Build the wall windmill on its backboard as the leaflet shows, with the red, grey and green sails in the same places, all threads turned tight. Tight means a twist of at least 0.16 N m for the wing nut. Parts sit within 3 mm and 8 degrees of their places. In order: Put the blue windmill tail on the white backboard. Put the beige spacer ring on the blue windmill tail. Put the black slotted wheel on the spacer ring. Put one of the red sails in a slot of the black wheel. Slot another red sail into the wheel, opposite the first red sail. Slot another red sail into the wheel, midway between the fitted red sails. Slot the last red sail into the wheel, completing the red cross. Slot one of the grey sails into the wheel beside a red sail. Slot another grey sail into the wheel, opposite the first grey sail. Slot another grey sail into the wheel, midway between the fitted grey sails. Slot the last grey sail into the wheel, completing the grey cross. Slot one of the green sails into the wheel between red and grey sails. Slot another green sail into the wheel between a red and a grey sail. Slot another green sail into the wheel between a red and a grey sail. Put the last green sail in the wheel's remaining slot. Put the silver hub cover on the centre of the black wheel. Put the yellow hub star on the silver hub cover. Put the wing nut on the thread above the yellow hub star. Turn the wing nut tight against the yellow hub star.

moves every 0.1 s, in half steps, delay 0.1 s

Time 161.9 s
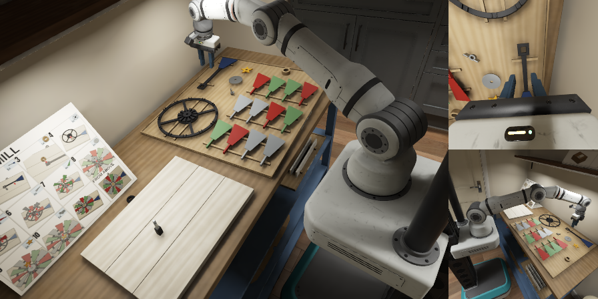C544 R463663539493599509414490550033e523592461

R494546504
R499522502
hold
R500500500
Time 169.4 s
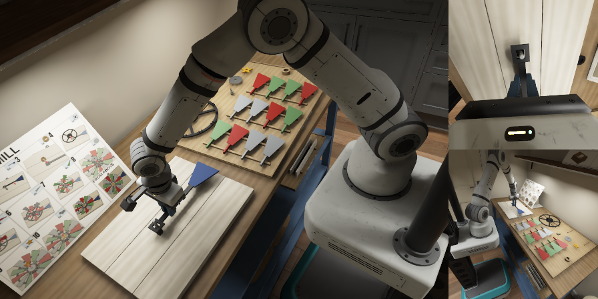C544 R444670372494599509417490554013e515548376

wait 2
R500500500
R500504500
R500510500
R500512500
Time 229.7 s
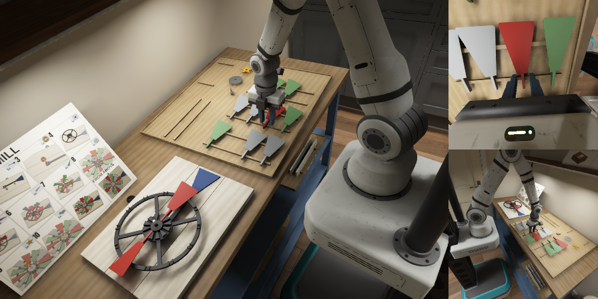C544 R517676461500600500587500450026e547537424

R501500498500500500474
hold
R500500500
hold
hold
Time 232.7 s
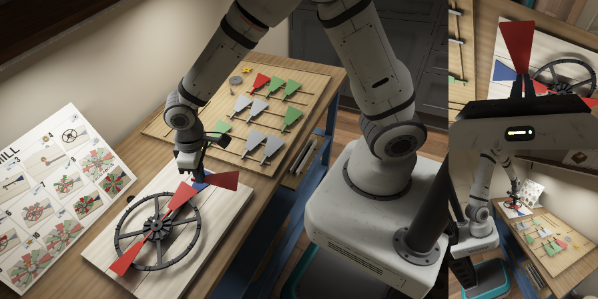C544 R464656381500600501475501403005e531536382

R440504410497538501500
R441508411499536502500
R448526421500528500500
R458540437498518499500
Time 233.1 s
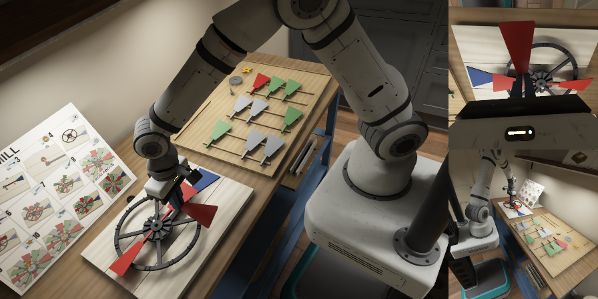C544 R451657362500600501450500413005e522542373

R474546463497510501500
R489540486
R499522497
R502508501
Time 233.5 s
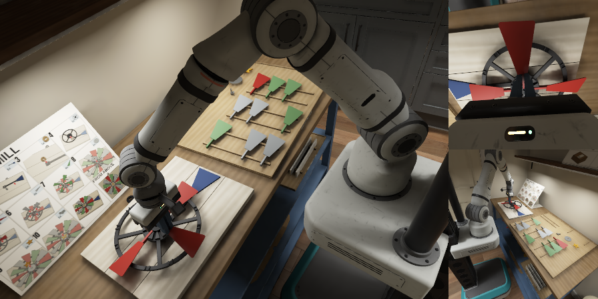C544 R446666355500600500444500417005e516548370

hold
hold
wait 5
R500500500
R500502500
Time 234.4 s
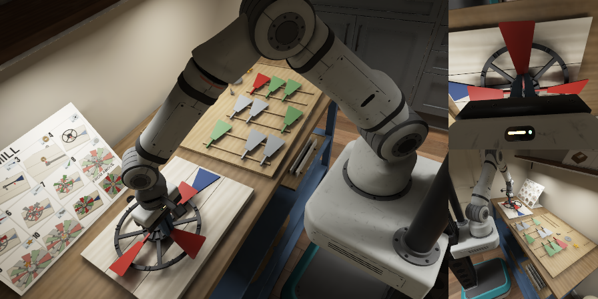C544 R446666355500600500445499417005e516548371

R500504500
R500504500
R500506500
R497506501
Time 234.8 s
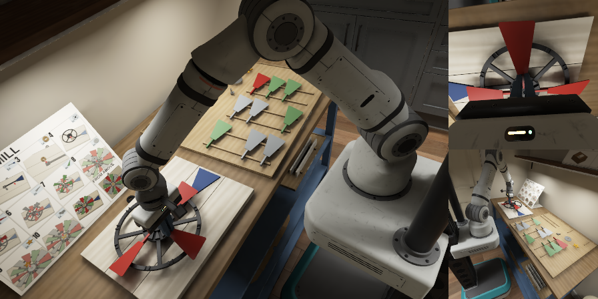C544 R446667355500600500445499417005e515548370

R496506503
R499504502
hold
hold
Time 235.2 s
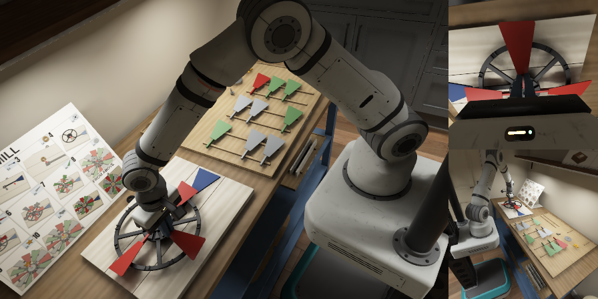C544 R446668356500600500445499417005e515549370

R500500500
hold
hold
R500500500500500500510
R500500500500500500507
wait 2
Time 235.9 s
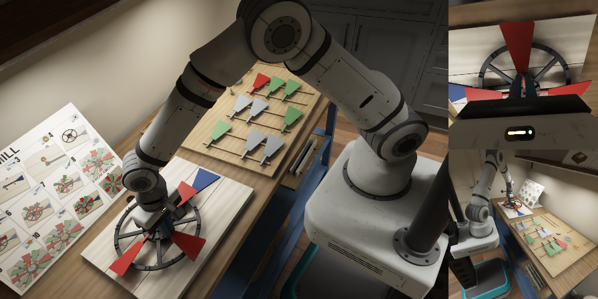C544 R446668356500600500445499417012e514549370

hold
hold
R502480501
R502460505500502500514
R513446529500510500500
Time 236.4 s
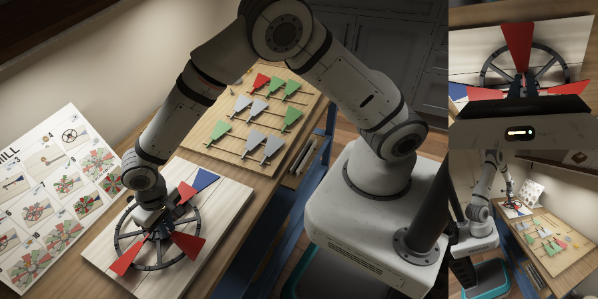C544 R446664356499600500444499417012e516547371

R523450558500520500500
R533462583500528500500
R539480597501530498500
R541492603501528498500
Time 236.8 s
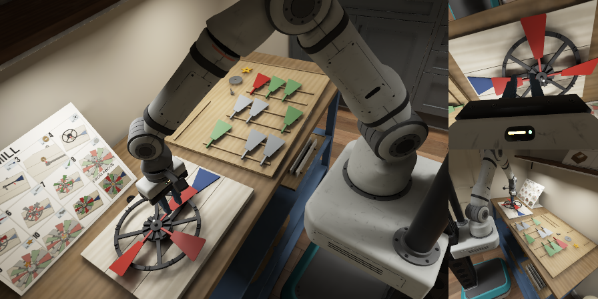C544 R453656375500600500428500430026e525540379

R541496603500528500500
R541498603500530500500
R541498603501530498500
R541500603503528499500
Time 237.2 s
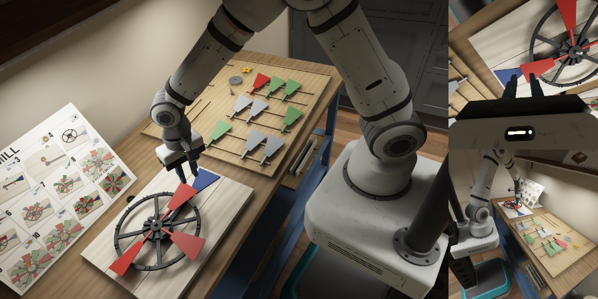C544 R462656397500600499415500447026e531536389

R543500603503528499500
R543500603500530500500
R540500604500530500500
R540500604501528498500
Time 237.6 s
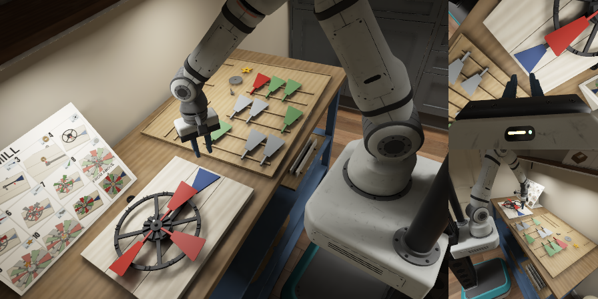C544 R471656419500600499406499467026e536534397

R541500603503528499500
R543500603502528501500
R543498603502528501500
R541498603501530498500
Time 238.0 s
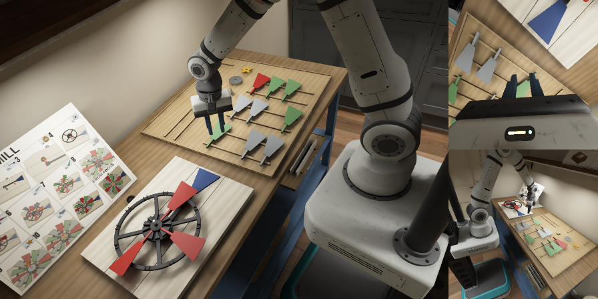C544 R480656441499600500401499488026e540534406

R541500603501530498500
R540500604501528498500
R543500603502528501500
R543500603502530501500
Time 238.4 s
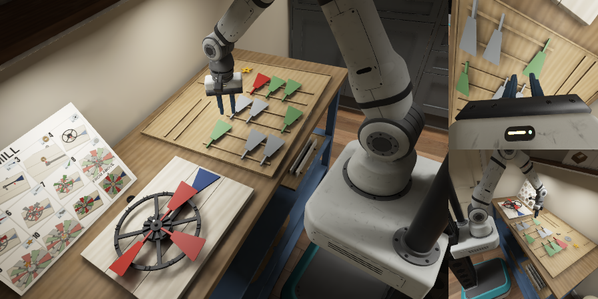C544 R489656463499600500400499510026e542536416

R541500603501530498500
R541500603501528498500
R541500603500528500500
R543500603502528501500
